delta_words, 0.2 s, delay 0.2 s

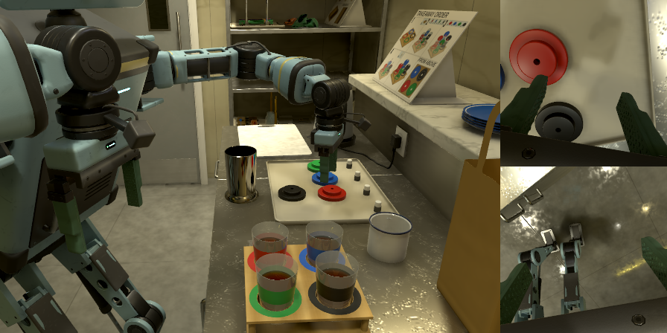R -194 262 440, 0 100 0, -32 0 -95, 110. L 201 414 916, 4 100 -3, -43 -1 -90, 70. Base. Camera 517, -1 40 92, 100 1 0

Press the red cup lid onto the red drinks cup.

R right 0 tipaway 0 L right 10 down 27 away 62 tipaway 1 ccw 2 tipleft 1 B500500500
